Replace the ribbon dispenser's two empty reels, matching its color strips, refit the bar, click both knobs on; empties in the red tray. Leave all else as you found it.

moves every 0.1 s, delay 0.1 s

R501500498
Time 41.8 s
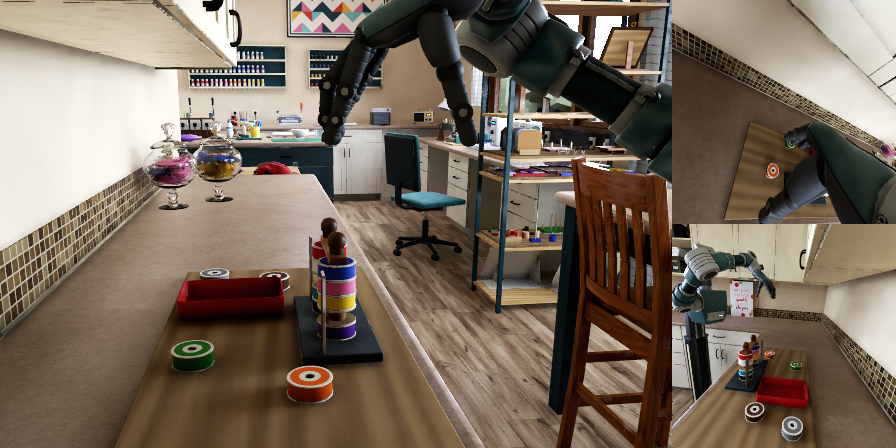C513 R516509378500600500402500522096t515488623i521606624m504606625r487607622l472604602e556481451

B500496500
B501487500
B503475500
B504464500
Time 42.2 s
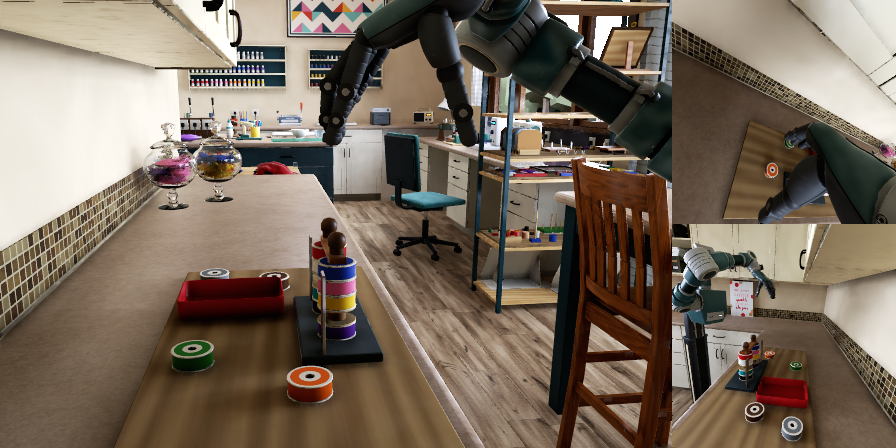C513 R516509381500600501402500522096t515488623i521606624m504606625r487607622l472604602e556481456

B505455501
B505451501
B505450501
B505454500
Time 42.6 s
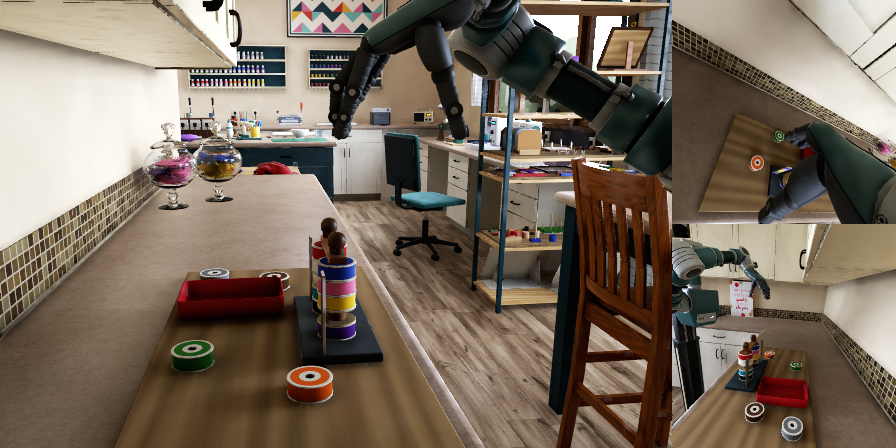C513 R519509403500600500402500522096t515488623i521606624m504606625r487607622l472604602e558481476

B504462500
B503472500
B502484500
hold
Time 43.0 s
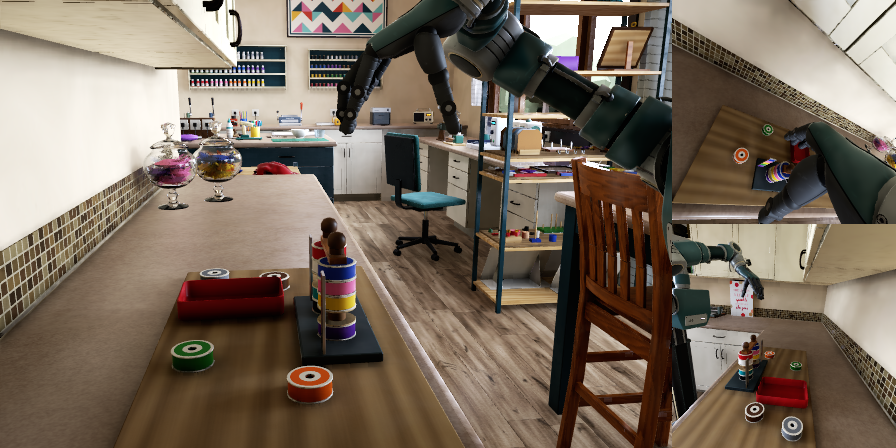C513 R520509416500600500402500522096t515488623i521606624m504606625r487607622l472604602e560481489

hold
hold
hold
hold
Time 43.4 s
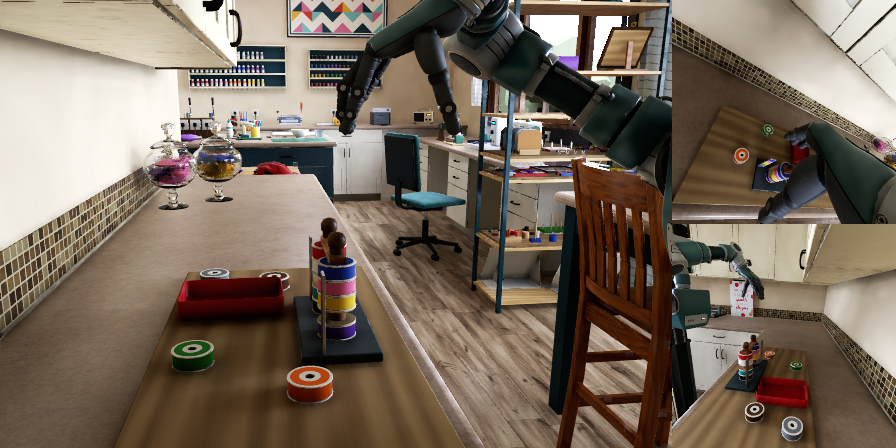C513 R520509414500600500402500522096t515488623i521606624m504606625r487607622l472604602e560481489

hold
hold
hold
R501500498
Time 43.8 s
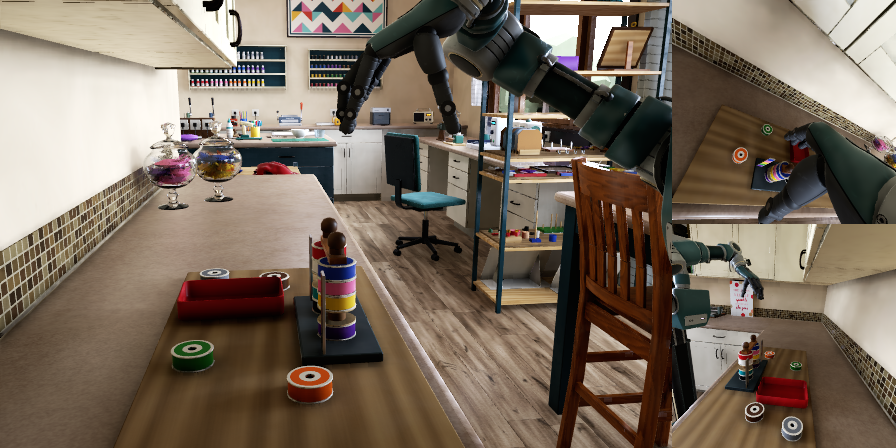C513 R520509415500600500402500522096t515488623i521606624m504606625r487607622l472604602e560481489

hold
Ri501500500m501500500r500484501l500495502
Ri502500500r500456492l502471507
Ri502500500m502500500r502438465l506442491
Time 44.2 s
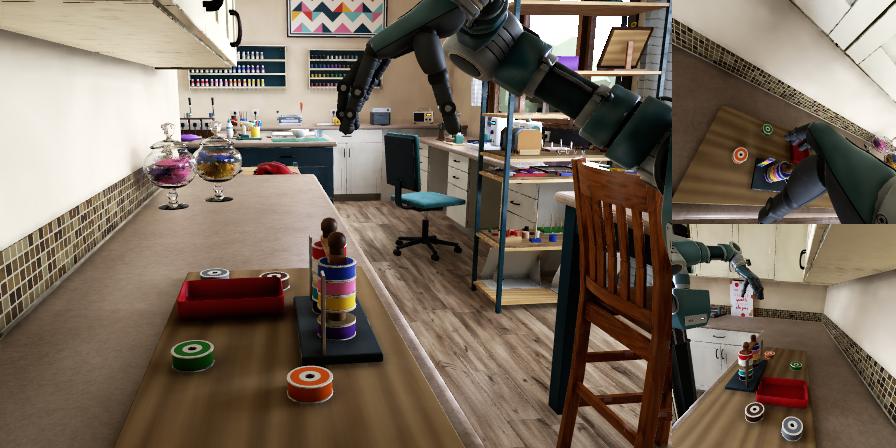C513 R520509415500600500402500522096t515488623i522605624m505606625r487586622l472594606e560481489

Rr503453448l507442463
Rr502480458l505469455
Rr501497481l501493468
Rl500500490
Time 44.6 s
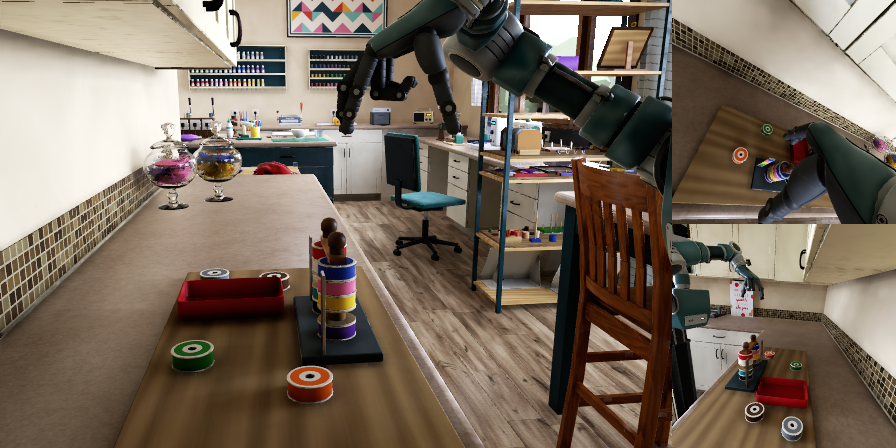C513 R520509415500600500402500522096t515488623i523606624m506606625r490540570l479539565e560481489

R501500499t500501500i500495501m500498500r500501496l500500495
R499502508500499500500t500507501i500490501m500493500e505500510
R497506519500497500500t500511501i501486501m500488500e512500522
R494510533500495500500t500514501i501488500m500488500r500500499e515508535
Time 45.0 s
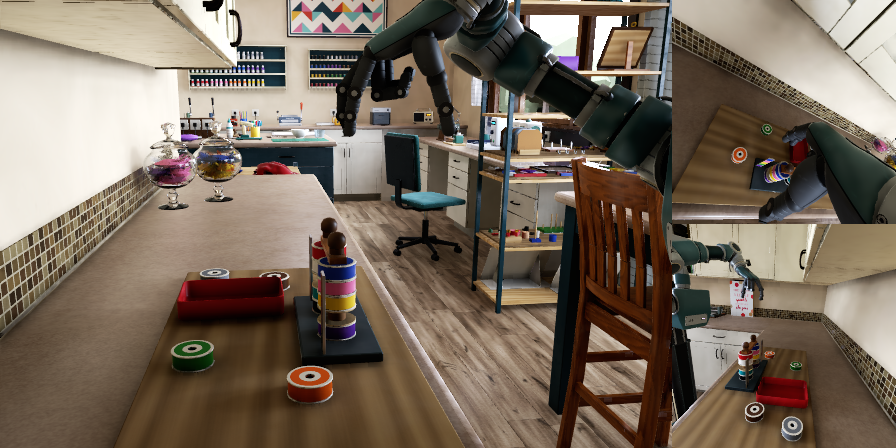C513 R519510419500600500402500520088t515494624i523595626m506599625r490541566l478539560e562481493

R492514543500493500500t500512500i500489500m500488500e516518542
R491516548500492500500t500512500i500489500m500488500
R491516549500492500500t500513500i500488500m500488500
R491515548500492500500t500512500i500496500m500488500
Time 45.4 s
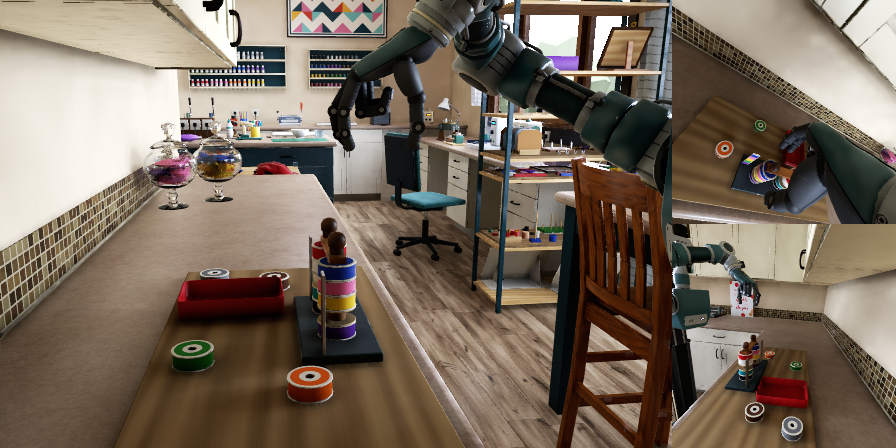C513 R515516439500600500400500509057t515510624i524580626m506584625r490540566l478539560e570490512

R491515548500492501500t500504500i500495500m500495500
R491515548501492501500t500503500m500496500e523531533
R491516548501492500500t500501500i500498500
R490515546500493500500t501514498i499493499m500492498r500500498l501501499
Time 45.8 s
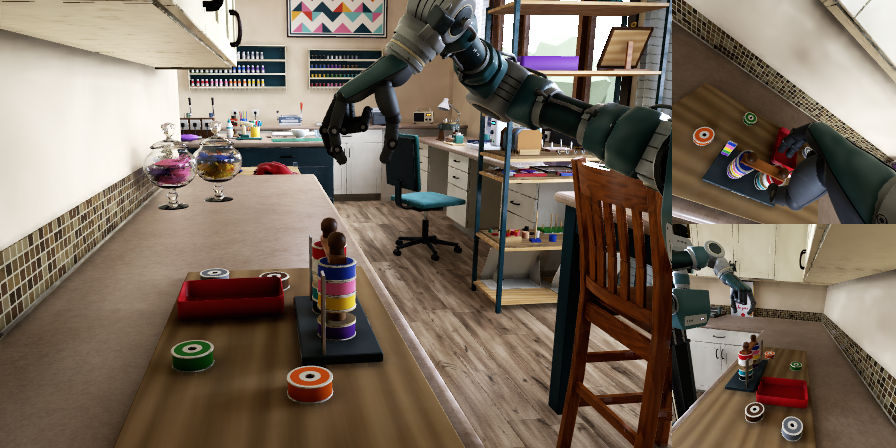C513 R511523460500600500400500497045t515516624i524576626m506576625r490540566l478539560e579502526

R491514543500493500500t500502500i500499500m500499500r500499500l501500500
R494511534500494500500i500501500r500500501
R496507524501496501500r500500501
R498503512501498501500
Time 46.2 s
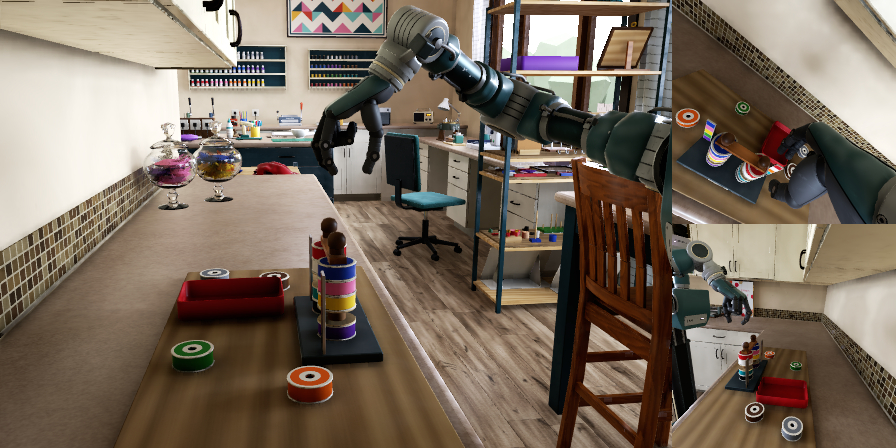C513 R507528476500600500401500488041t515519624i524575625m506575625r490540566l479539560e587509532

R500501503
hold
hold
hold
hold
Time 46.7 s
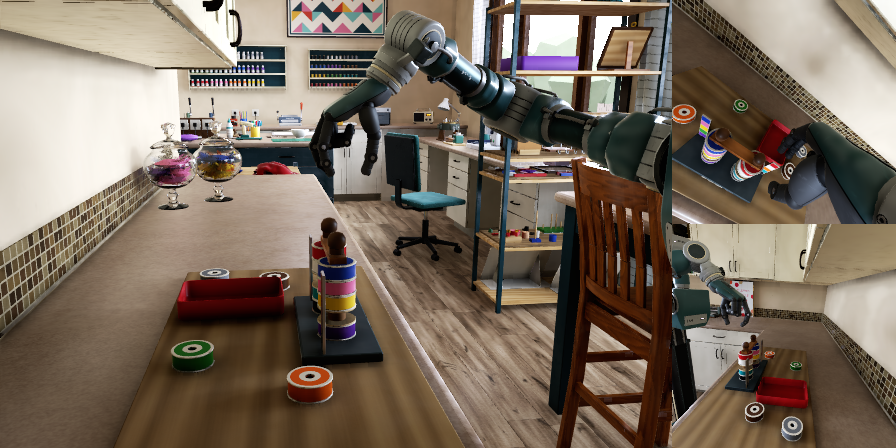C513 R507528477500600500401500488042t515519624i524575625m506575625r490540566l479539560e588510533

hold
R501499497
hold
R501499497
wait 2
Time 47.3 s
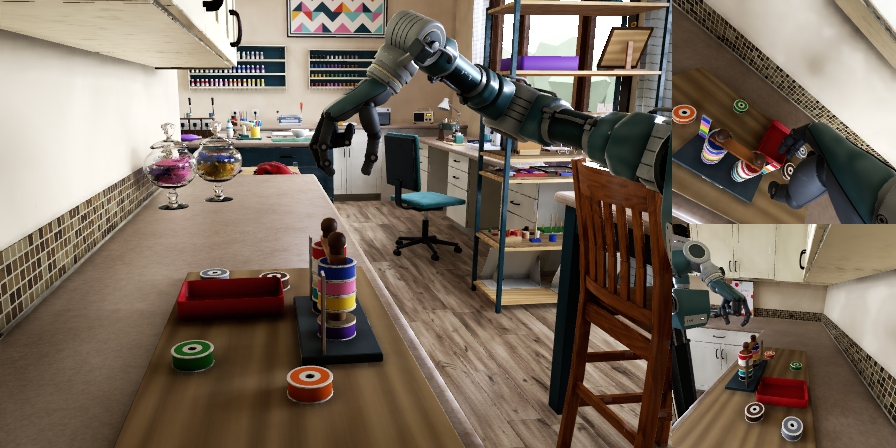C513 R507528476500600500401500488042t515519624i524575625m506575625r490540566l479539560e588509532

R496505495
R489513492
R485525489
R485532489
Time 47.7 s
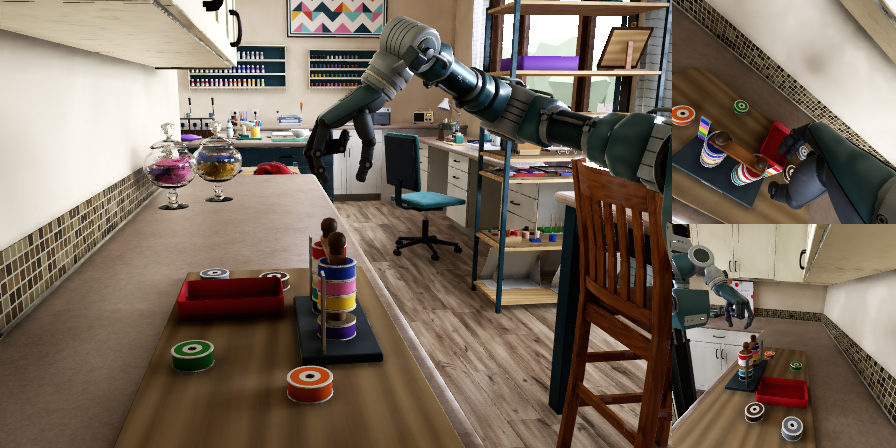C513 R503534474500600500401500488042t515519624i524575625m506575625r490540566l479539560e584511531

R491533492
R496530495500499500500
R500525498
R501521498
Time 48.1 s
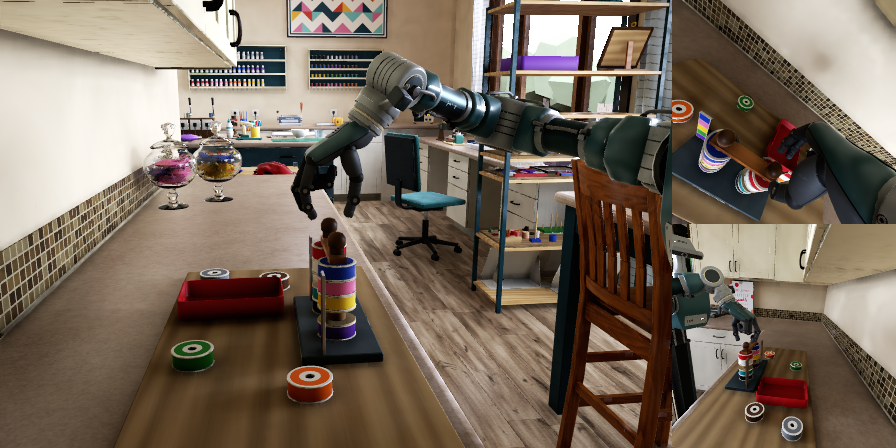C513 R500547472500600500401500487042t515519624i524575625m506575625r490540566l479539560e583517531

R501517498
R500513498
R501507499
hold
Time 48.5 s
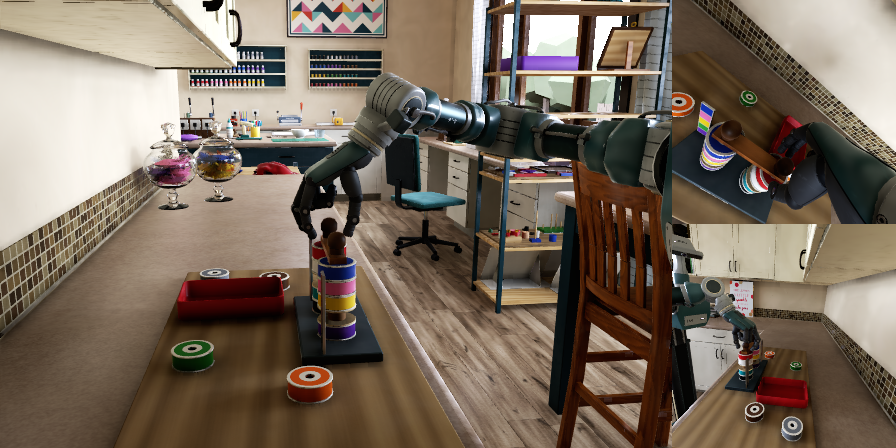C513 R500552472500600500401500487042t515519624i524575625m506575625r490540566l479539560e583519531

hold
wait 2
R500500500t500506500i500495500m500495500
R499500501
Rt500506500i500495500m500495500
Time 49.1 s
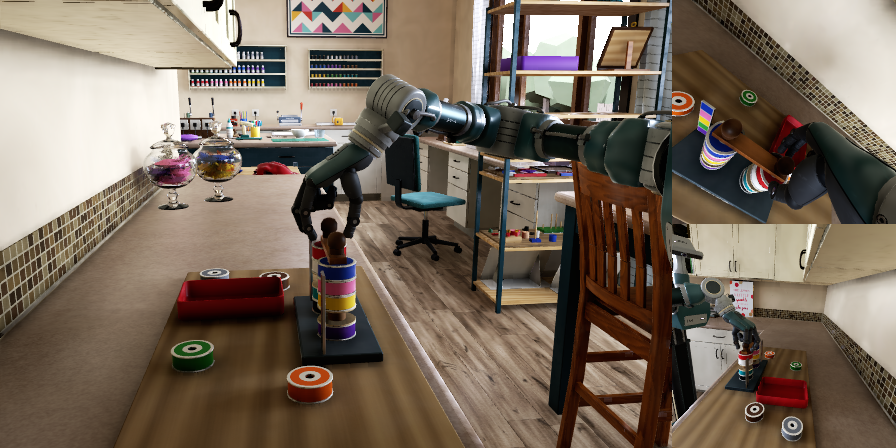C513 R500553472500600500401500487037t515521624i524573625m506573625r490540566l479539560e584519531

Rt500505500i500495500m500495500
Rt500504500i500495500m500495500
Rt500504500i500495500m500495500
Rt500504500i500495500m500495500
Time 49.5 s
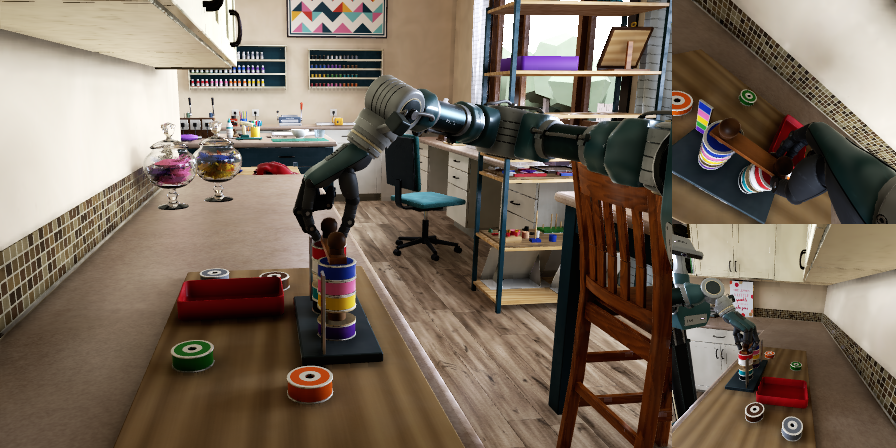C513 R499553473500600500401500487024t515527624i524566625m506566625r490540566l479539560e584519531

Rt500504500i500495500m500495500
Rt500504500i500494500m500495500
Rt500499500i500499500m500495500
Rt500508497i499496498m500497498r500500499l500500499
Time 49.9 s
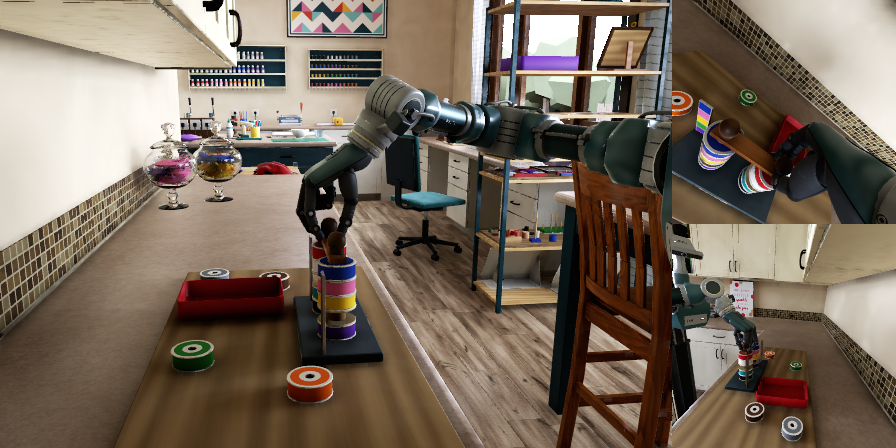C513 R499552473500600500401500487017t515530625i524561626m506562626r490540566l479539560e584519531

Rr500500498l500501498
Rt501510497i500496499m500497498r500500497
R501500499t501510498m500496499l500501498
Rt501511498i499495499m500495499r500501498l500500498
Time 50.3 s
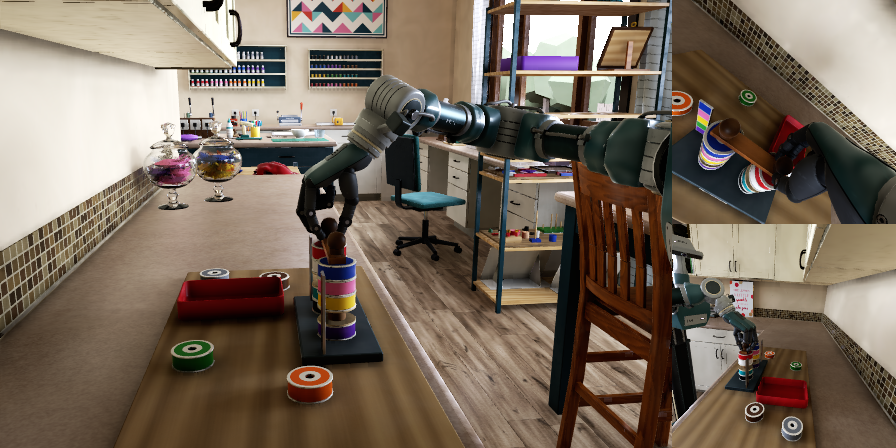C513 R499553473500600500401500487015t515531624i524560625m506561625r490540563l479540557e584519532

Rt501512497r500501498l500500498
Rt501513497i499494499m500494498r500501498l500500498
R501500499t501514496i499494498r500501498
R501496499t502515495i499493498m500493497r500501498l500501499
R501491498t502516495m499492497l500501499
R500486498t502517494i499492497m499491496r500500498
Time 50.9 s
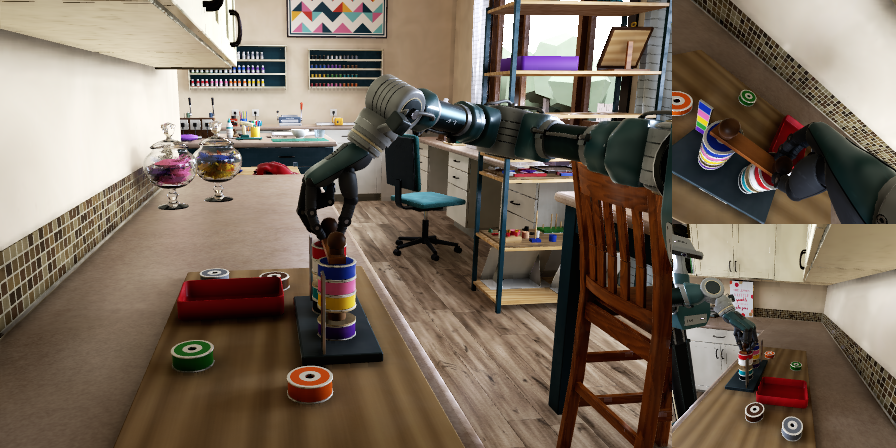C513 R499552473500600500401500487014t515532624i524560626m507561626r490542560l478540555e584519531

R501483498
R501487498t502518494i498490497l501500499
R500489499t502516495i498490497m500494497r499501498l500500498e501493500
R500493499l500501498
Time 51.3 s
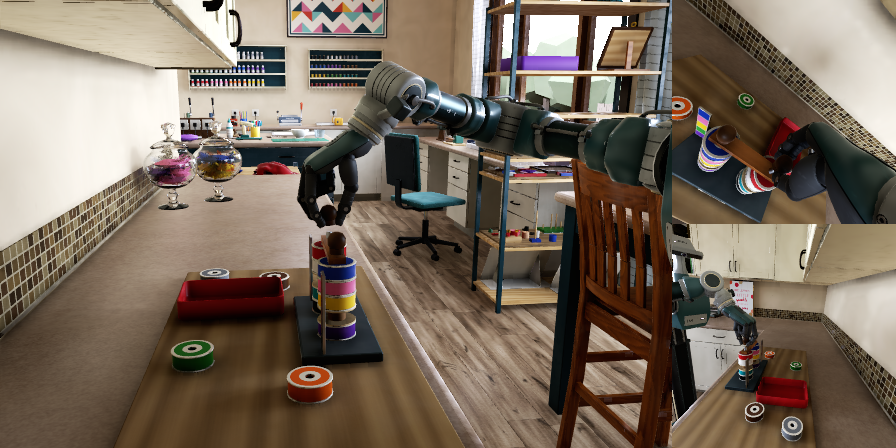C513 R499546472500600500401500487012t515533624i524561626m506559625r490542559l479541554e583516531

Rr500501498l500501498
hold
hold
hold
R491504494500502500500t501513496i498491497m500495498
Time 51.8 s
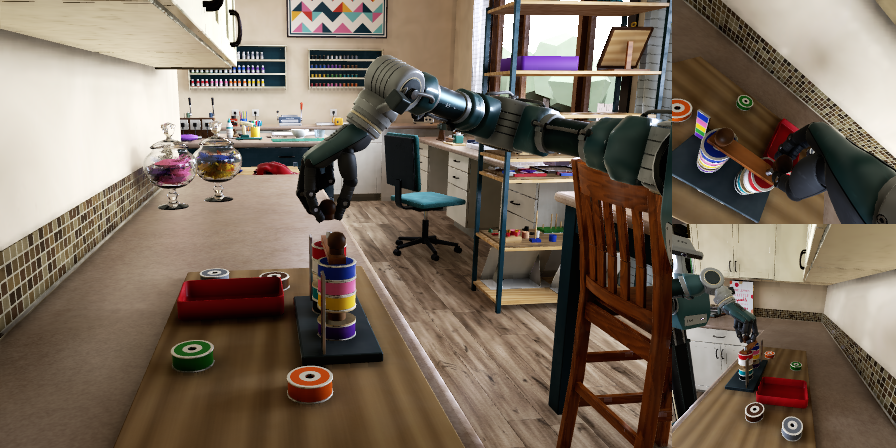C513 R499545473500600500401500487012t516533624i524561626m506559625r490543556l478542551e583515531

R479509489500504500500t501512496i498492497m500496498
R466514484500506500500t501510497
R459518481501507501500i499493498m500497499
R457521479501508501500
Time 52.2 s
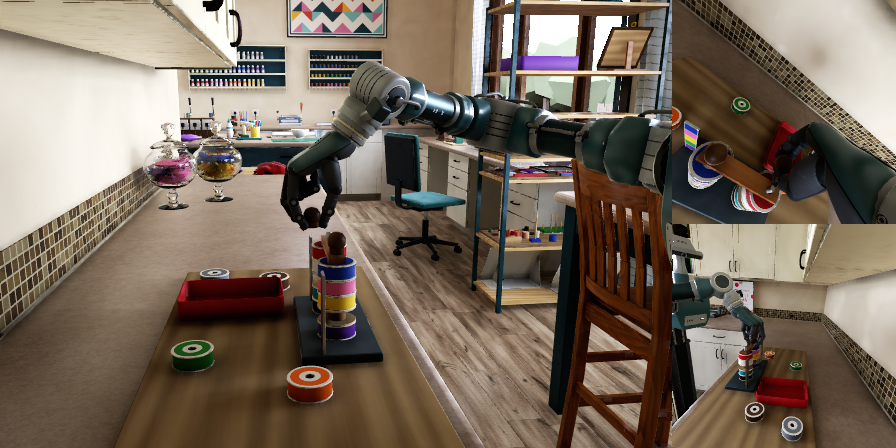C513 R488550468501600500400501493013t515532624i523561625m506559625r490543556l478542551e572517523

R457523479500508501500t501511497m500496499
R457524480500508501500t501512497
R458526481501508501500i499492497
R460529481501508501500
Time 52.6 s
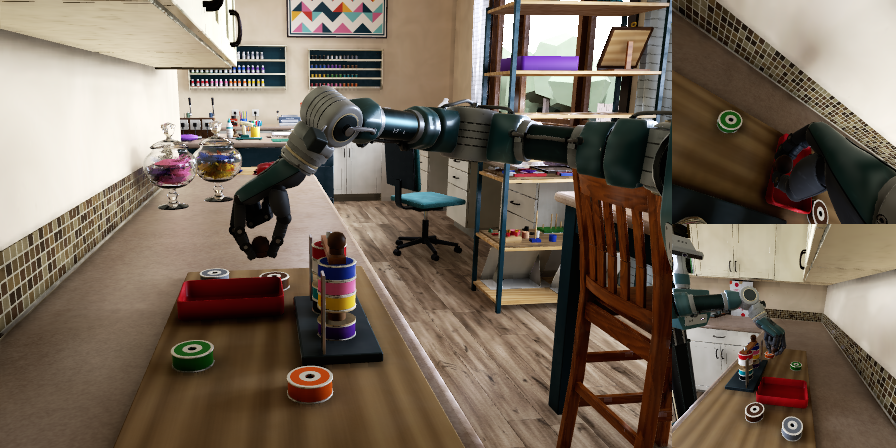C513 R470560459501600500400501505013t515533624i524561626m506560625r490543556l478542551e558520508

R462532482500508501500t501511497
R467535485500508501500i498493498
R473536488500508502500
R483533492500506501500
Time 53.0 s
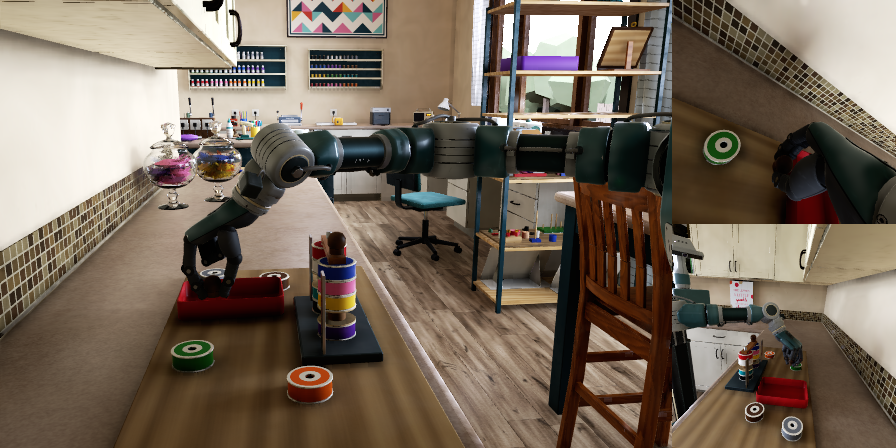C513 R454574453501600500401501516013t515532624i524561625m507560625r490543556l478542551e548527492

R492527496501504501500
R498518498t502509497i499493498m499496498
R501513499500501501500t501507498i499494498m500497499
R501507499
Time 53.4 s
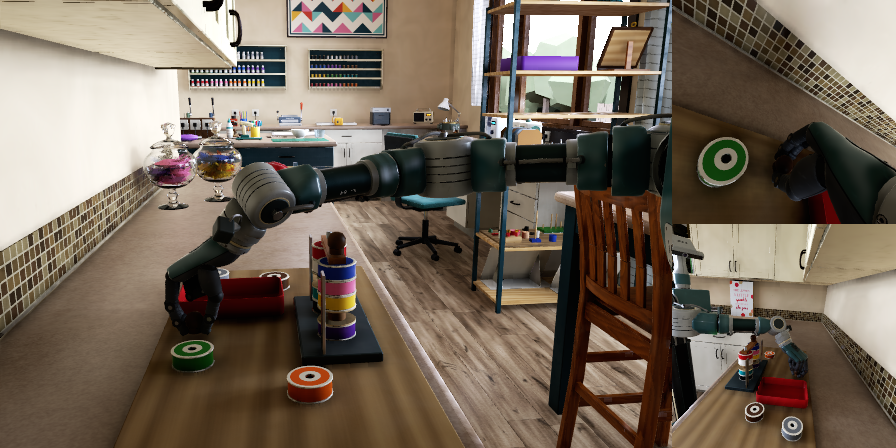C513 R450585451500600500402500521013t516532624i524561626m506560625r490543556l478542551e547531489

Rt501508498m500498499
Rt501509497m500497498
Rt501510497
Rt501512497i499493498m500496498
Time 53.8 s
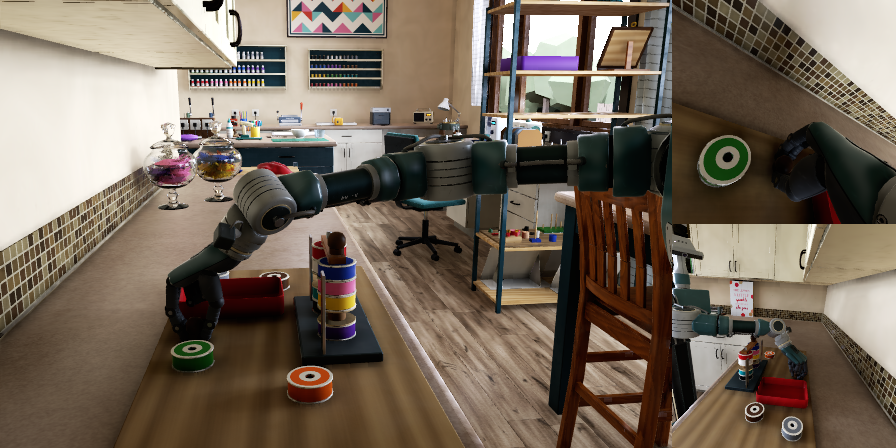C513 R450586451500600500402500522013t516532624i524561625m506559625r490543556l478542551e547531488

hold
hold
R501500499t501506499i499496499m500498500
R501499499t500500499i499500500m500499500
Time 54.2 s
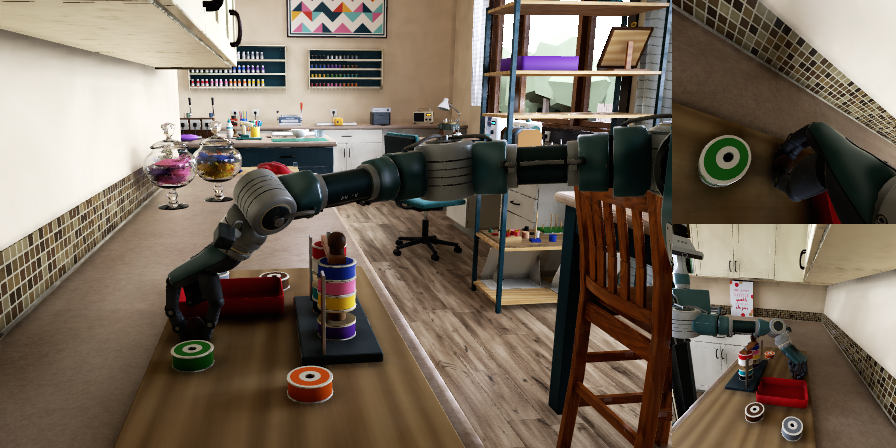C513 R450585451500600500402500522013t515532624i524561625m507559625r490543556l478542551e547531488

R500499499t500499500i500501500m500501500
Rt500498500i500502500m500502500
R501498499t500498500i500502500m500503500
R501498500t500497500i500503500m500503500
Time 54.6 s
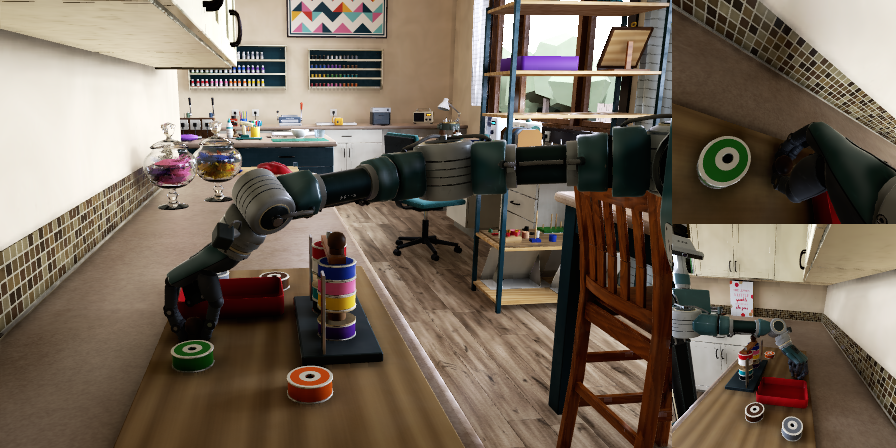C513 R450585451500600500402500522017t515530624i524563626m507561625r490543556l478542551e547531488

R500498500t500492500i500509500m500509500r500499502l500498502
R500497499t500489500i500512500m500512500r500498506l500499503
R501488498t500492500l501498506
R502477499r500499503
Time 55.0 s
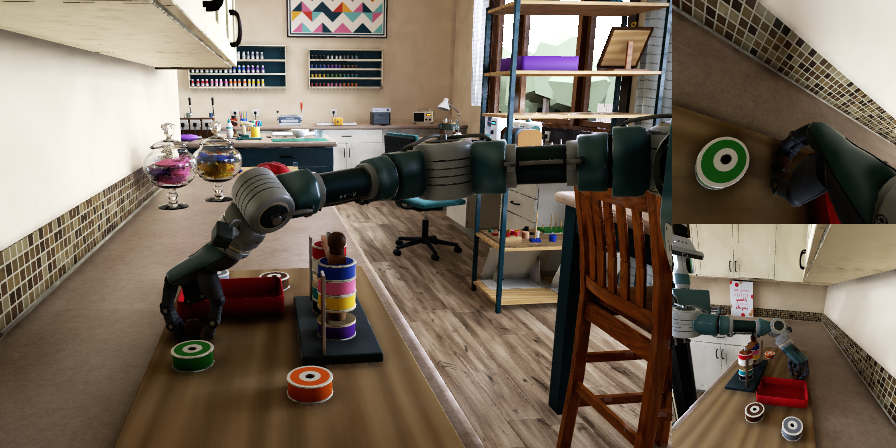C513 R450584451500600500402500522037t515521624i524573626m507572625r490541560l478540554e547530488

R504465499500498500500r500500502l500500503
R507458498500496500500t500499500m500501500r500500502l500500502
R515453498500494500500l500500502
R523453498500493500500r500500502
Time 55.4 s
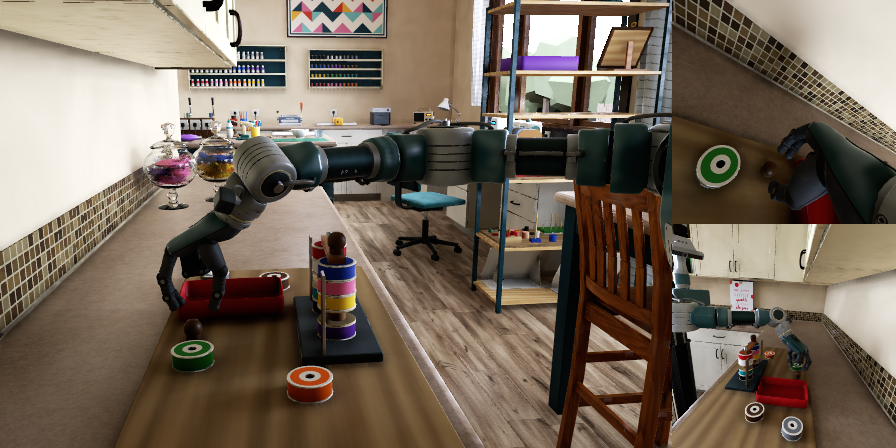C513 R452569451499600500402500518042t515519624i524576626m507575625r490541563l478540558e548522493

R531455497500493499500r500500502
R536459496500493499500
R540464496500493499500
R544468496500493500500
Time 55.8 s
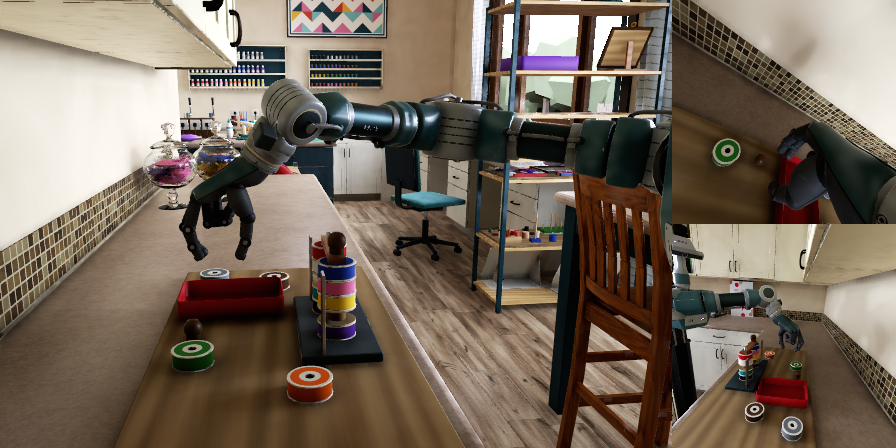C513 R465551451499600500400499508042t515518624i524576626m507575625r490541566l478539559e555514503

R547473495500493499500
R549478495500493499500
R551484494500493499500
R552492495500493499500
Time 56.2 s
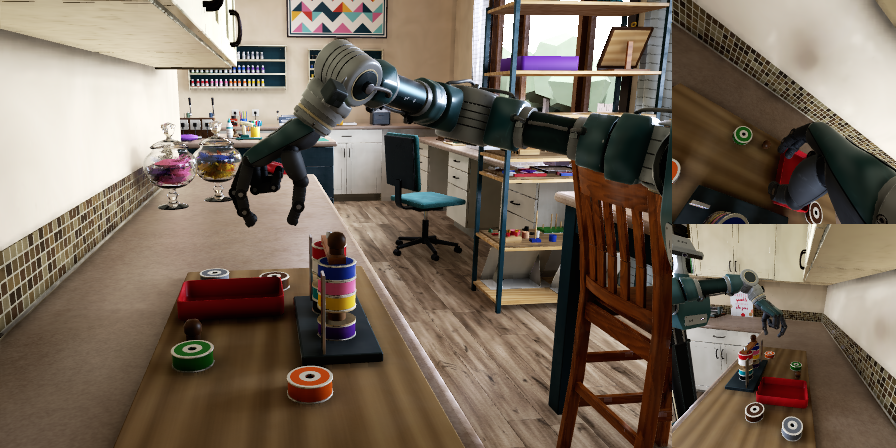C513 R485540450499600500400499497042t515518624i524576626m507575625r490541566l479539559e564510514

R545506496499494499500
R535519496499495499500
R520525497500496499500
R508525497
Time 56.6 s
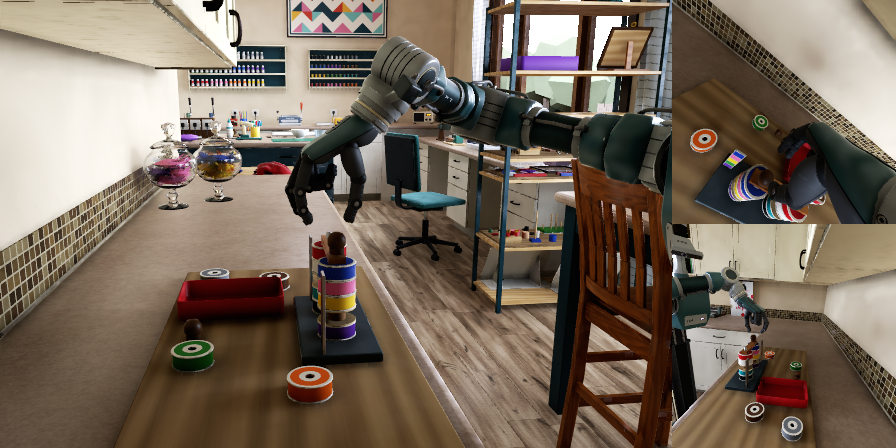C513 R502544449499600500401499489042t515518624i524576626m507575625r490541566l479539559e570513521

R502522498500499499500
R501517498
R501510499
hold
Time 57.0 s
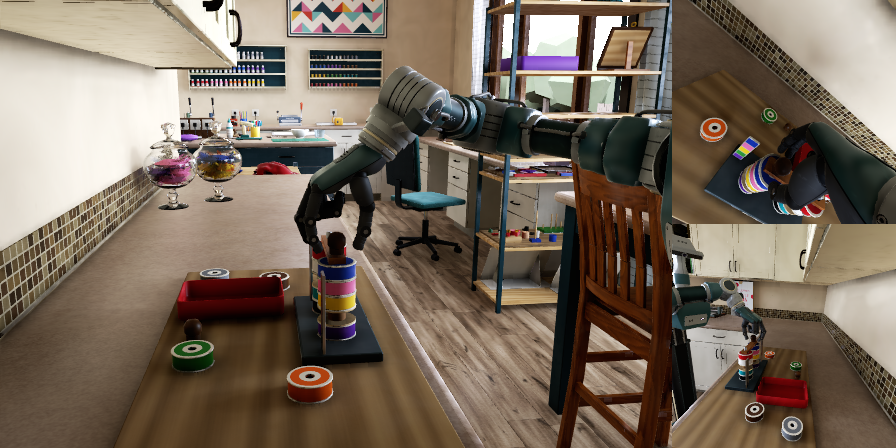C513 R503552448500600500401500488042t515518624i524576626m507575625r490541566l479539559e571516522

hold
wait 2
R500500499t500505500i500494500m500495500
R499500500
Ri500494500m500495500
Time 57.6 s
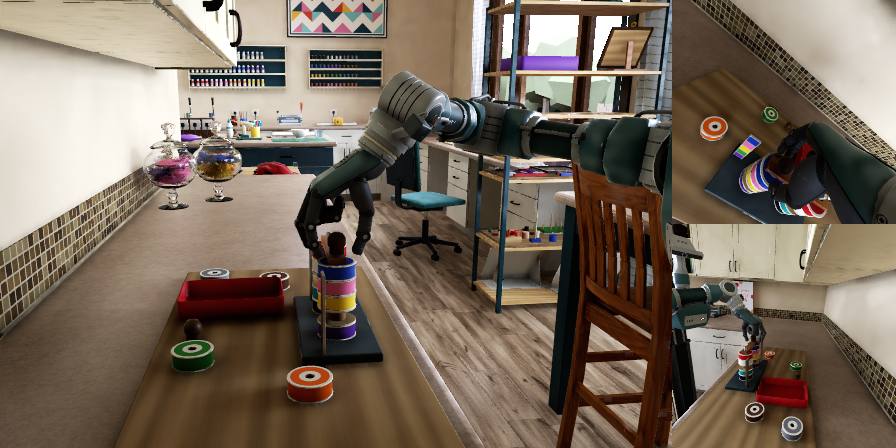C513 R502553449500600500401500488035t515522624i524571626m507572625r490541566l479539559e571517522

Rt500504500i500494500m500495500
Ri500494500m500495500
Rt500504500i500493500m500495500
Rt500504500i500493500m500495500
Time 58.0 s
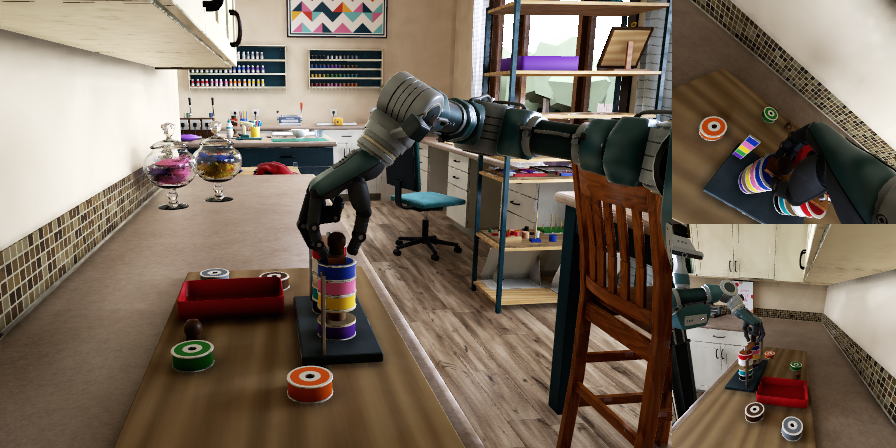C513 R502553449500600500401500488025t515526624i524564626m507566625r490541566l479539559e571517522

Rt500504500i500493499m500495500
Rt500504500i500498499m500495500
Rt500504500m500495500
Rt500503499i499497499m499498499
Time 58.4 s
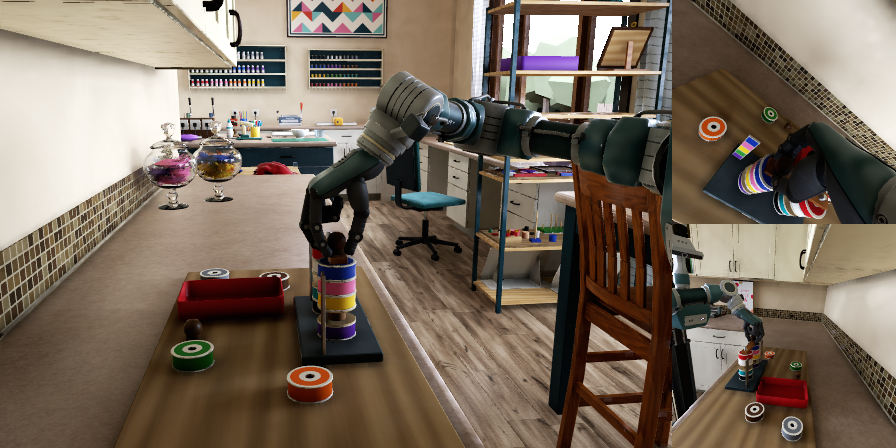C513 R502552449500600500401500488017t515529625i524561625m507561626r490541566l479539559e571517522

R501500499t500507498i499494499m499497498r500500499l500500499
Rt500507498i499494499m499496498r500500498l500500498
Rt500508498i499494499m500496499r500500497
Rt501509498l501500498
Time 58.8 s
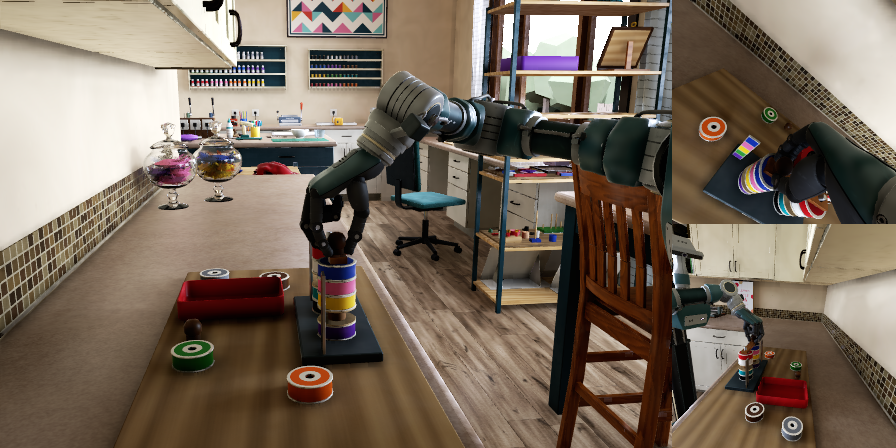C513 R502552449500600500401500488015t515530624i524559626m506560625r490541564l478539558e571517522

Rt501510497i499494498m500496498r500501498l501500498
Rt501512497i499493498m500495498r500501498l500501498
R501500499
R501495499t501514496i498492497m500493497r499500498l500501498
R501490499
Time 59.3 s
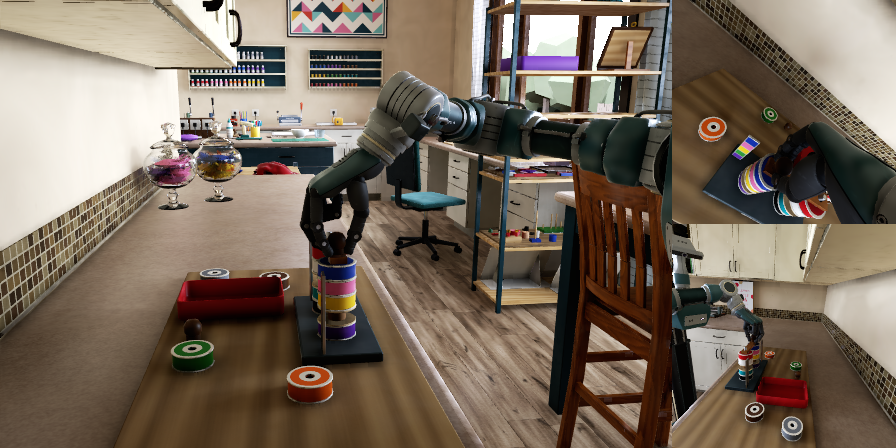C513 R502552449500600500401500488014t515531624i524559626m506560625r490541561l478541555e571516522

R501486498t501516496i498490497m499492497r500500498
R501484498t502517495l500500499
R501487498t502518494i498489496m500493497r500501499
R500489499
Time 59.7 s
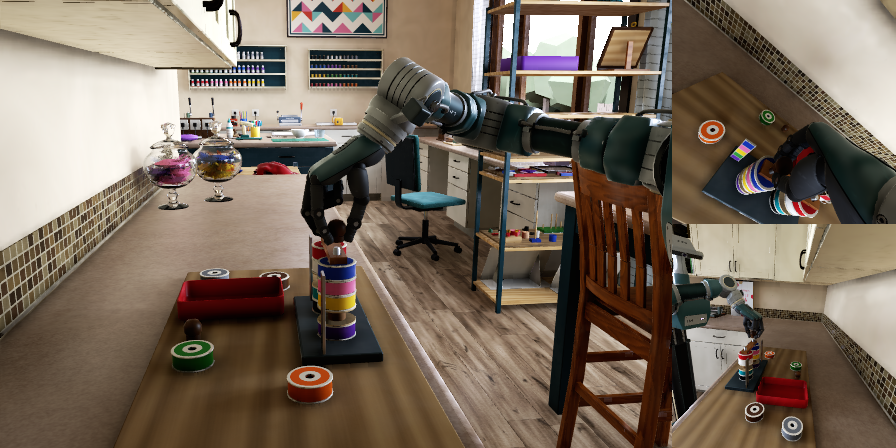C513 R502547449500600500401500488013t515531624i524559626m506559625r490542559l478541554e570514521

R500493499t502520493i498488495m500491496r500501499l500500499
hold
Rt503522492i497487495r500501498l500501498
Rt503523491m499490495
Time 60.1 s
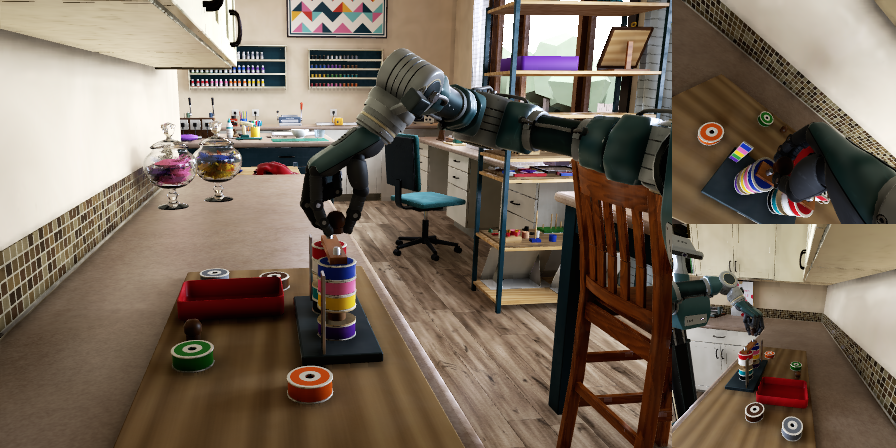C513 R502545449500600500401500488012t514531624i524558625m507559625r490543558l478541552e570513521

hold
hold
R496499488500503500500t503519494i498488496m499491497r500500499
R491500476500507500500t503517495i499489496m500493497
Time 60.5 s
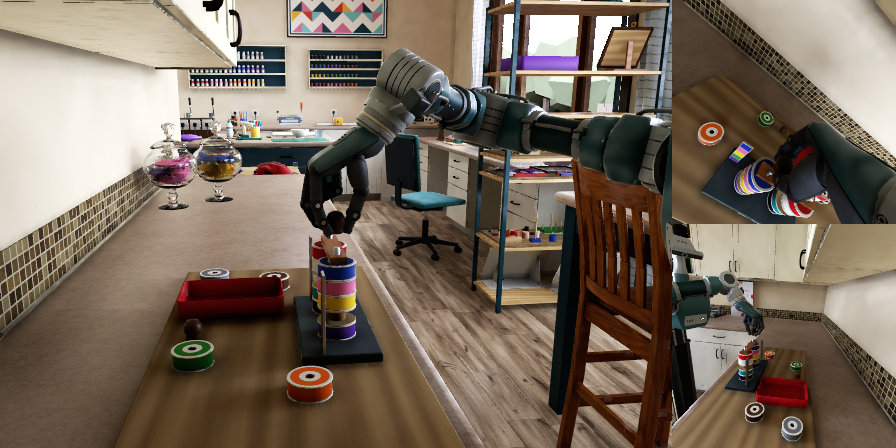C513 R501545448500600500401500489012t514532624i523559626m506559625r490543557l478542551e569513520

R485505462501511500500t502515496i499490497
R481512455501514500500t502514496m500494497
R480517452500516500500t502514496i498491497m499495498
R481521452500516501500t502513496i498492497
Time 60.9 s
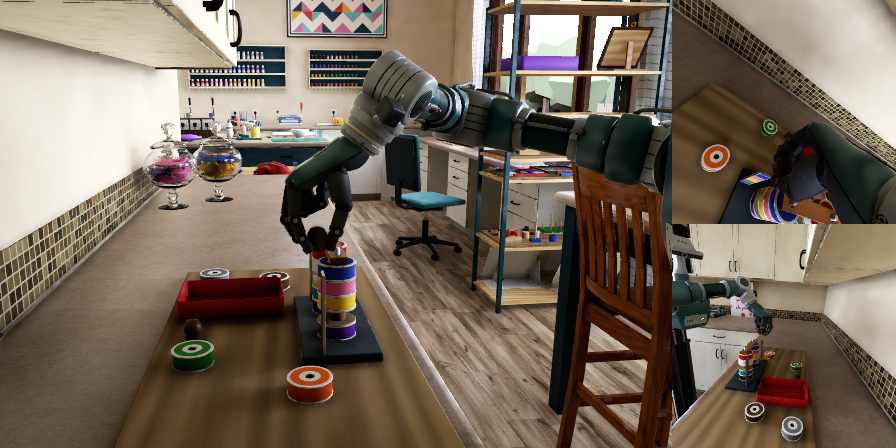C513 R494549430501600500400501509013t515531624i525558626m506559625r490543556l478542551e555511503

R482525454500516501500
R482528456500516501500t502512497
R483533460500516500500
R485538464501515500500m500496498
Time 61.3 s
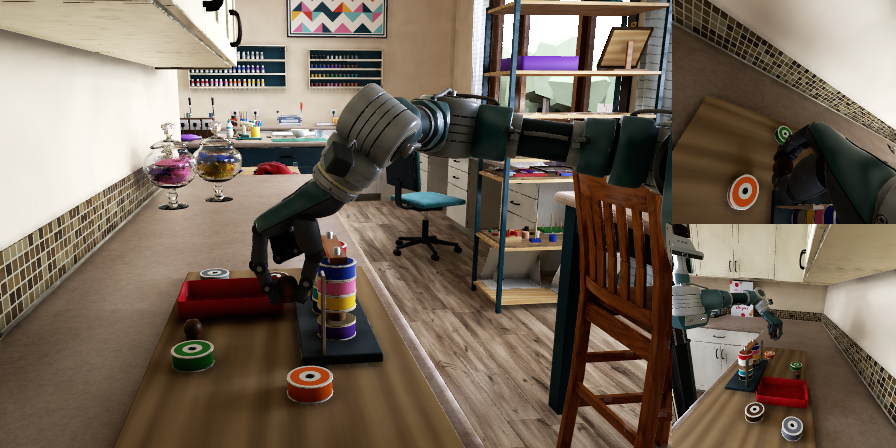C513 R486562412501600500405501532013t515531624i524558626m506559625r490543556l478542551e544515480

R488542471500515501500
R492544478500514501500
R496538487500511501500
R499530494500508501500
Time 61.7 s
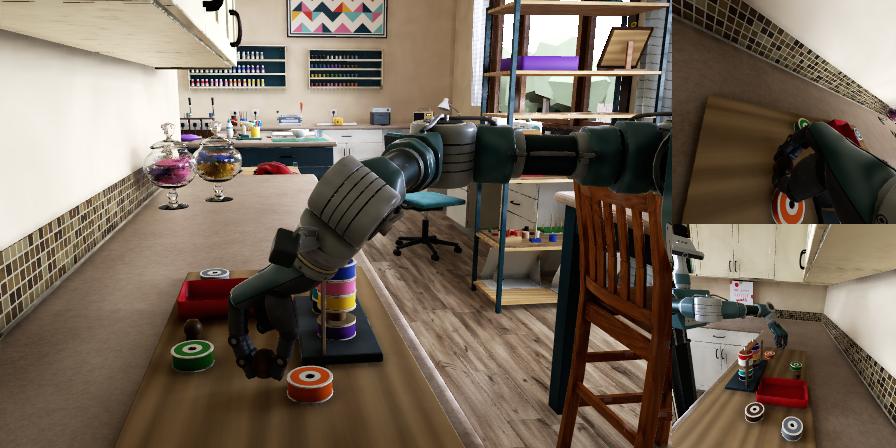C513 R481579402500600500413500550013t515531624i524558626m506559625r490543556l478542551e541525464

R500521498500505501500e500517491
R501514499e501516497
R501507500
Rt502512497
